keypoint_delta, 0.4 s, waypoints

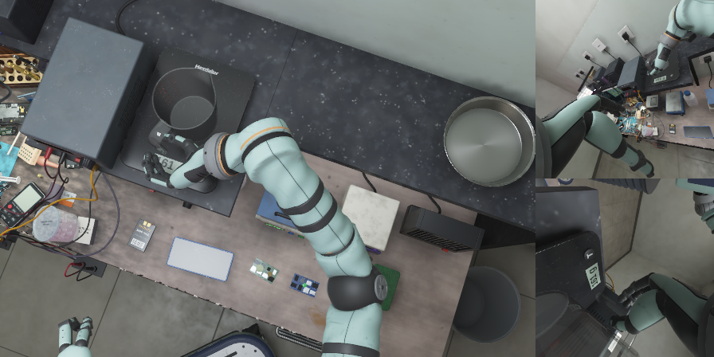R -166 905 196, -66 46 60, -57 21 -79, 24, tips 12 21 104, 18 57 105, 4 58 106. L -209 762 -100, 0 100 0, 43 0 -90, 81, tips 13 10 103, 18 -89 104, 3 -89 105. Camera 2208, 0 99 16, 100 0 0

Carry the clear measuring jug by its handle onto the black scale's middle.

R520487489503499503498501496t500500500i499500500m500500500 L500500500499500500499500500
